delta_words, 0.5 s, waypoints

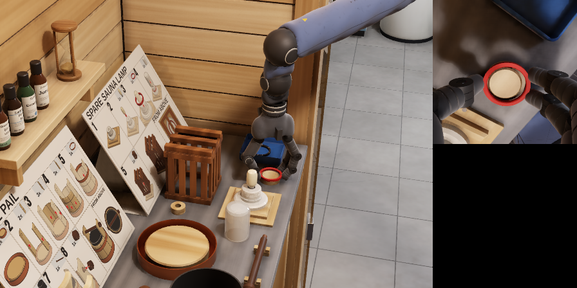R 159 1035 1586, 0 100 -1, 96 0 28, 52, tips 0 -37 177, 15 37 178, -15 37 178. Base. Camera 1062, 1 52 86, 100 -2 0

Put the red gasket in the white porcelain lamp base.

R left 20 up 80 near 40 close 15t500508498i500494499m500492498 B500500500
